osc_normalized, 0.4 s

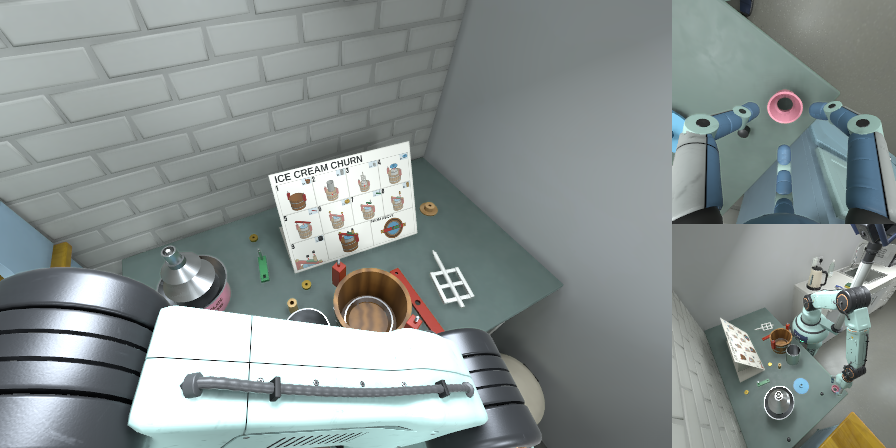R 237 440 76, 0 0 -100, 13 99 0, 64, tips 0 -40 147, 35 21 146, -35 20 146. Base. Camera 29 163 803, 50 -40 -77, -62 -79 0

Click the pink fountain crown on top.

[-0.012, 0.010, -0.069, -0.004, -0.002, 0.007, 0.09, 0.000, 0.000, 0.000, 0.000, 0.000, 0.000, 0.000, 0.000, 0.000, 0.000, 0.000, 0.000]
